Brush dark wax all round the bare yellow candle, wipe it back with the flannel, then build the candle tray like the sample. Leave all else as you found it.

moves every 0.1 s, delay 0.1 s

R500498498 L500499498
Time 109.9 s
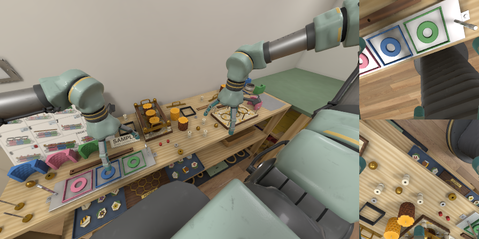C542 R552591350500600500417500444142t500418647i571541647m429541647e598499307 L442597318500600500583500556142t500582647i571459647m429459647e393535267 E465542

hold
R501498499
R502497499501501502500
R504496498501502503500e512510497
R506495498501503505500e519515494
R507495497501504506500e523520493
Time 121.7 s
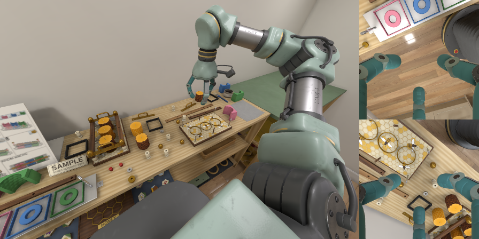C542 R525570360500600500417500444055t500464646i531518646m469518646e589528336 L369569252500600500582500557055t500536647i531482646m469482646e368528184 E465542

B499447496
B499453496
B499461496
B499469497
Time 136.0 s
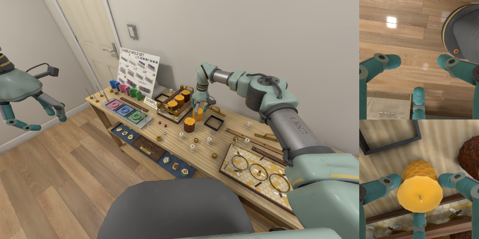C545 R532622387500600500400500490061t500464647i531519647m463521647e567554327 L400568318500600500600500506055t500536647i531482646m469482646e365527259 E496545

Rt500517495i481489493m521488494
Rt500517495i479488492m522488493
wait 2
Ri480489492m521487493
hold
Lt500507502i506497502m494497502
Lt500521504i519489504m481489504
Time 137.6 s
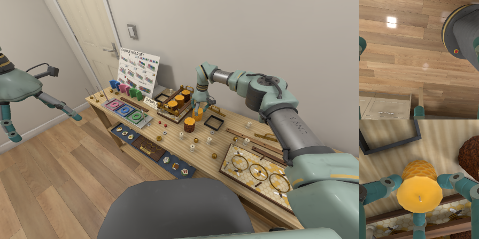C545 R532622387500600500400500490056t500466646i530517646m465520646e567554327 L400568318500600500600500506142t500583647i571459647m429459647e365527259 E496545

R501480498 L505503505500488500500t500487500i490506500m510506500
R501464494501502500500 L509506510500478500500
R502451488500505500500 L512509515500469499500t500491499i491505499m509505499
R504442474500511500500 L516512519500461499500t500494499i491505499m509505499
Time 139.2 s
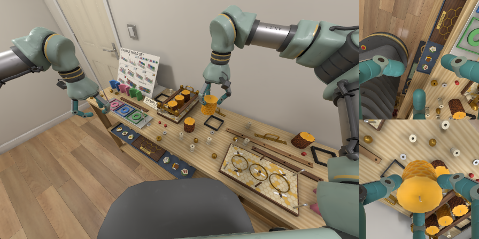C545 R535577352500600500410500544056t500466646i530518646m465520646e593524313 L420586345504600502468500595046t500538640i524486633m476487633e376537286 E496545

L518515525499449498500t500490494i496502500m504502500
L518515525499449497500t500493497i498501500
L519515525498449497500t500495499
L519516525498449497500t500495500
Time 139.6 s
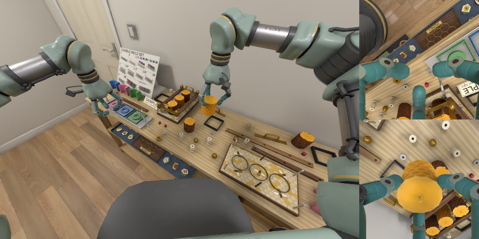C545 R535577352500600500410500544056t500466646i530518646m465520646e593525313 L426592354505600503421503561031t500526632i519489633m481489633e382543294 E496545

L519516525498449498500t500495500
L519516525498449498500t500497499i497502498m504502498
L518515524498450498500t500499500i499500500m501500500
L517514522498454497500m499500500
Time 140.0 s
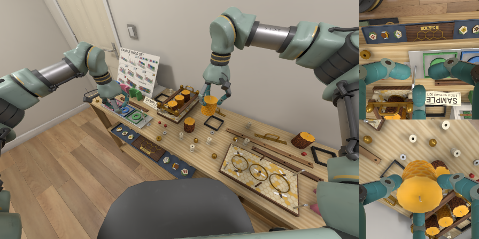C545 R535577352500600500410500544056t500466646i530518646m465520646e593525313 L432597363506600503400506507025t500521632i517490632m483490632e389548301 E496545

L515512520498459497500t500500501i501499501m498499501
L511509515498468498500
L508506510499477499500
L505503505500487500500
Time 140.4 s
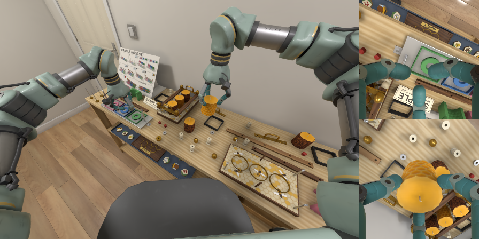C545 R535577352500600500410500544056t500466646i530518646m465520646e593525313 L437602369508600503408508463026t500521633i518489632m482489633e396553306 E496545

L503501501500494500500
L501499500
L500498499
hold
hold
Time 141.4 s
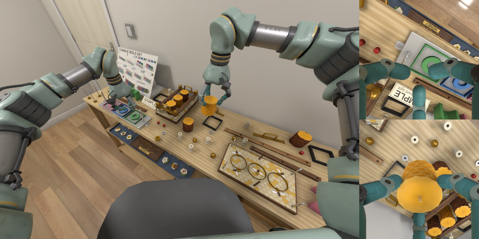C546 R535577351501600500410501544056t500466646i530518646m465520646e593525313 L438603370508600504411509455026t500521633i518489632m482489633e398554306 E496545

B480467444
Rm522488492 B477464439
B478466442
B482472452
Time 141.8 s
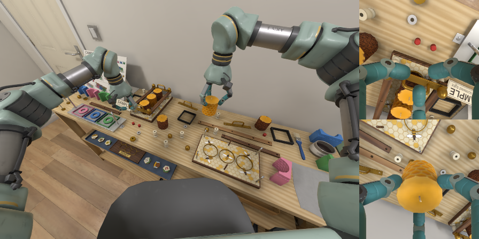C545 R535577351499600500410500544056t500466646i530518646m465520646e592525312 L437602370507600504411508456026t500521633i518489632m482489633e396554307 E496545

B489482467
B495492484
B498493488
B496484475
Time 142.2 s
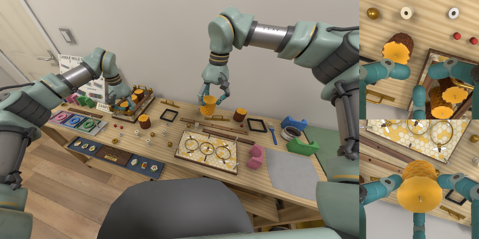C545 R534577352501600500410501543056t500466646i530518646m465520646e592525314 L436603371508600504411509455026t500521633i518489632m482489633e398554308 E496545

B492472457
R514498496501501502500 B489463444
B487459439
B488461442
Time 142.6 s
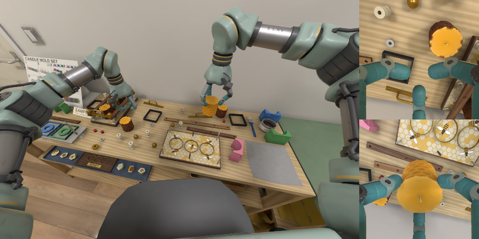C546 R537577351500600500410500544056t500466646i530518646m466520646e591525314 L439602370508600504411509456026t500521633i518489632m482489633e395554305 E496545

B490468452
B494480468
B497492485
B500493487
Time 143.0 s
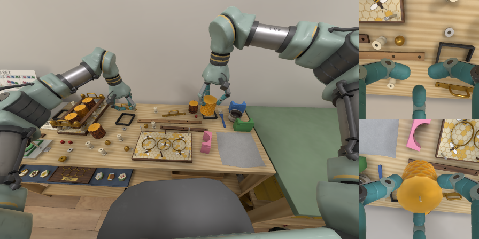C545 R533577352499600500410499544056t500466646i530518646m466520646e589525314 L435602371507600504411508455026t500521633i518489632m482489633e394554307 E496545

B500482474
B500468456
B499458444
B499455439
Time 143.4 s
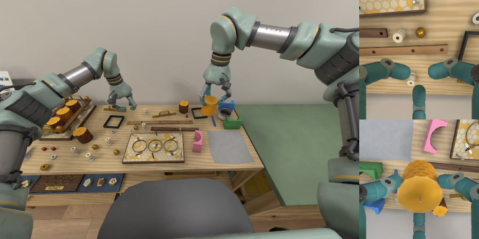C545 R537577352501600500410501544056t500466646i530518646m466520646e594525314 L440603371509600504411509456026t500521633i518489632m482489633e398554305 E496545

B499458443
B499467455
B499480472
B500492487
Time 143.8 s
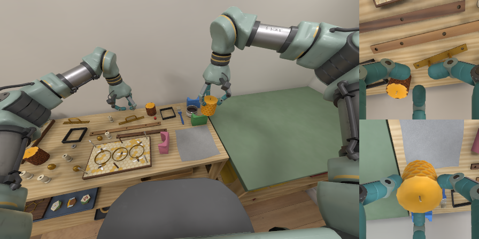C546 R534577351499600500410499544056t500466646i530518646m466520646e588525313 L436602370506600504411507456026t500521633i518489632m482489633e392554306 E496545

B502492486
B505481471
B508469453
B510461442
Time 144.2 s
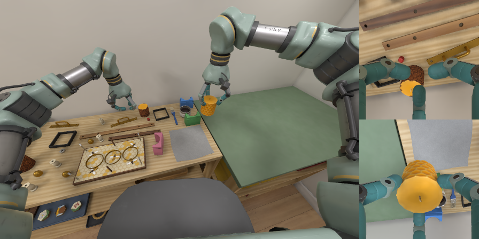C545 R536576352501600501410501544056t500466646i530518646m466520646e595525315 L439603371509600504411510455026t500521633i518489632m482489633e400554306 E496545

B510458438
B510461443
B508470455
B504482472
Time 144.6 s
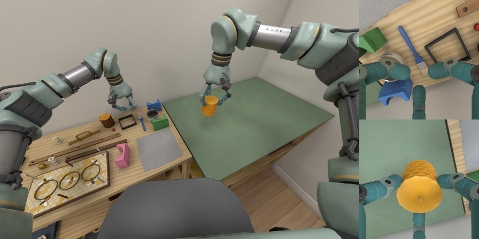C546 R534578351499600500410499544056t500466646i530518646m466520646e588525312 L437602370506600503411507456026t500521633i518489632m482489633e392554304 E496545

hold
hold
hold
hold
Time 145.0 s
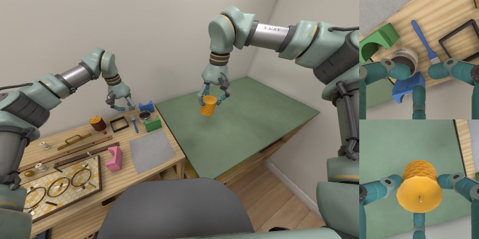C545 R534576352500600501410500544056t500466646i530518646m466520646e593525313 L436602371508600504411509455026t500521633i518489632m482489633e397554308 E496545

hold
hold
hold
hold
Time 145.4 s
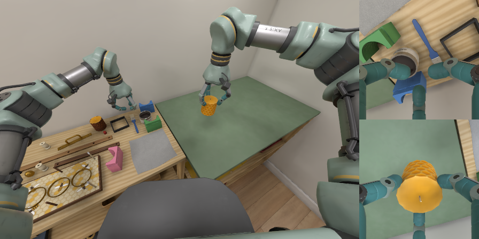C545 R535577352500600500410500544056t500466646i530518646m466520646e593525312 L437602371507600504411508456026t500521633i518489632m482489633e397554307 E496545

hold
hold
hold
hold
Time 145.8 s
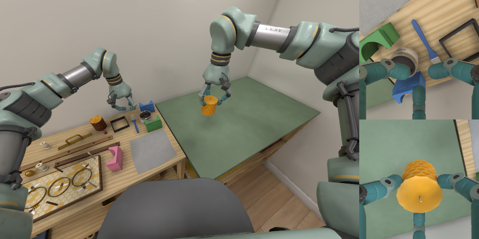C545 R535577352500600500410500544056t500466646i530518646m466520646e594525313 L437602371508600504411508455026t500521633i518489632m482489633e398554308 E496545

L501505499
L500513499
L500525499
L500535499
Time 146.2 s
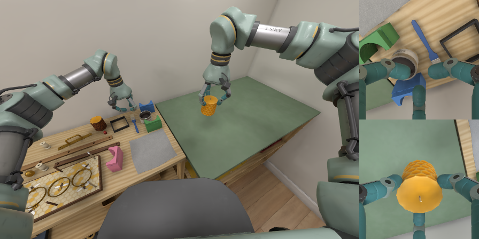C545 R535577352500600500410500544056t500466646i530518646m466520646e593525313 L437605371507600504411508455026t500521633i518489632m482489633e398555308 E496545

L500541499
L500541500
L501534499
L501525499
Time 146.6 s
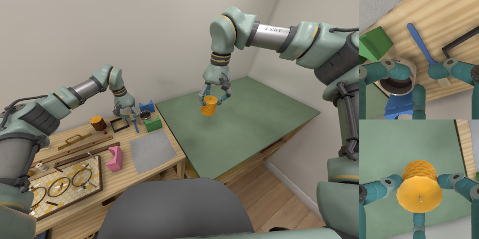C545 R535577352500600500410500544056t500466646i530518646m466520646e594525312 L437620371507600504411508455026t500521633i518489632m482489633e398565307 E496545

L501514498
hold
hold
hold
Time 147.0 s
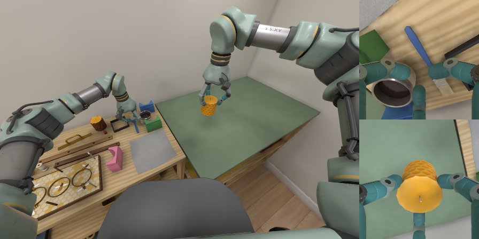C545 R535577352500600500410500544056t500466646i530518646m466520646e594525313 L437624371508600504411508456026t500521633i518489632m482489633e398567307 E496545

hold
L500505500
L500512500500499500500
L500523500
L500529500
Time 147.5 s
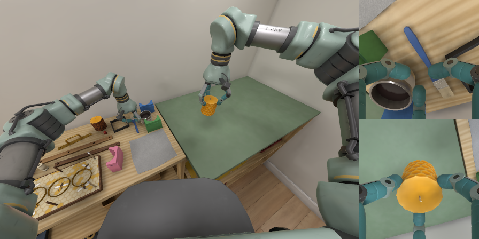C545 R535577352500600500410500544056t500466646i530518646m466520646e594525313 L437626371508600504411508455026t500521633i518489632m482489633e398568307 E496545

L500531499
L500528499
L500521499
L500514499
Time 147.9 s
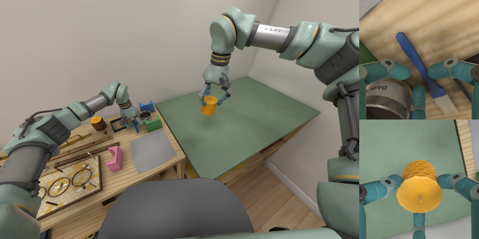C545 R535577352500600500410500544056t500466646i530518646m466520646e594525313 L437637372507600504411508455026t500521633i518489632m482489633e400574307 E496545

hold
L501502498
hold
hold
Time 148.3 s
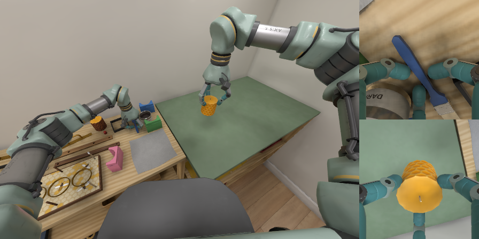C545 R535577352500600500410500544056t500466646i530518646m466520646e594525313 L437639372507600504411508455026t500521632i518489632m482489633e400576306 E496545

L500500499
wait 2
Lt500495501i496503500m505503500
hold
Li496503500
Lt500502500i496503500m505503499
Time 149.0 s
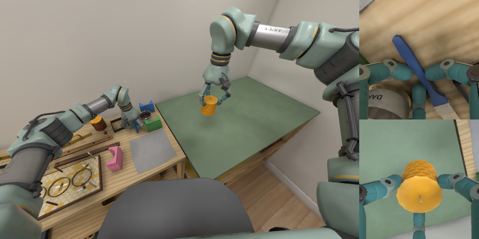C545 R535577352500600500410500544056t500466646i530518646m466520646e594525313 L437639372507600504411508455018t500517632i515491633m485491633e400576307 E496545

Li496503500m505503499
Li495503499
Li500500499m504503500
Lm504503500
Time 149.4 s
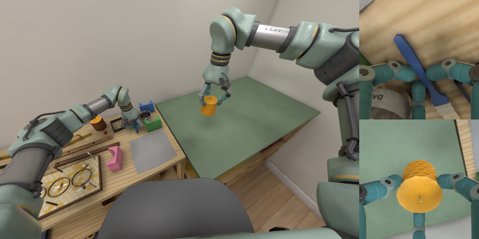C545 R535577352500600500410500544056t500466646i530518646m466520646e593525313 L437639372507600504411508455014t500519632i511493633m489493633e400576306 E496545

Li502499500m504503500
Lm505504499
Lm505504499
Lt500498500i498502499m502503498
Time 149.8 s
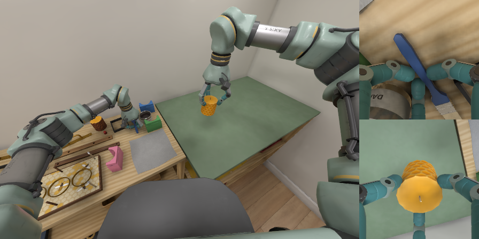C545 R535577352500600500410500544056t500466646i530518646m466520646e593525313 L437639372507600504411508455012t500519632i513492632m494495634e400576307 E496545

Lt500496499i495503497m504504496
Lt500494497i493504495m506505493
hold
Lt500494498
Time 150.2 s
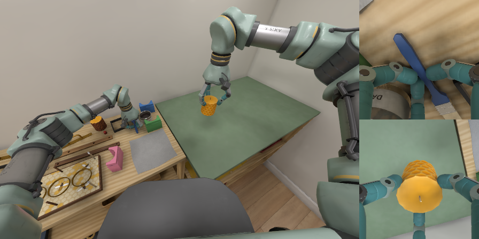C545 R535577352500600500410500544056t500466646i530518646m466520646e594525313 L437639372507600504411508455008t500518632i509494630m495494632e400576307 E496545

Lt500494498i496503498m505506496
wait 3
L501496499
L501492499
L501485499
L500479499501501500500
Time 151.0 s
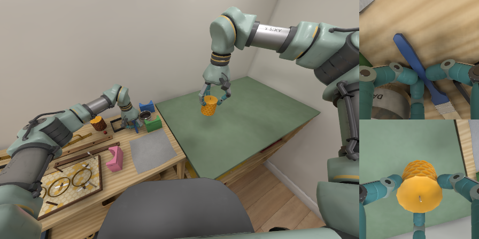C545 R535577352500600500410500544056t500466646i530518646m466520646e594525313 L437638372507600504411508455008t500518633i508494631m496494632e400575306 E496545

L500468499501505502500
L500459501502511504500
L500459505504523509500
L500464508505534514500
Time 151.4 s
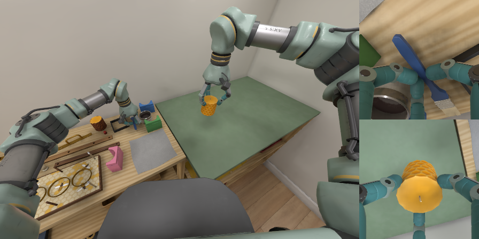C545 R535577352500600500410500544056t500466646i530518646m466520646e594525313 L437628372505600505408507462008t500518633i508494631m496494632e399568308 E496545

L501469510504542519500
L500471511502545521500
L500471511500546522500
L499472511498546523500
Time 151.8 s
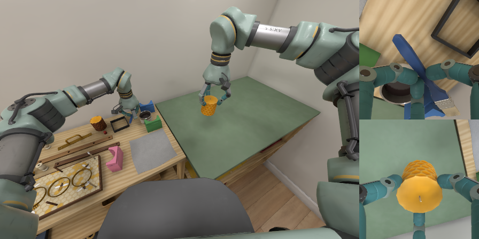C545 R535577352500600500410500544056t500466646i530518646m466520646e594525313 L437618376488599511401487507008t500518633i508494631m496494632e404556311 E496545

L499472511496545523500
L499472511494545524500
L499472511492544525500
L499472511490543526500
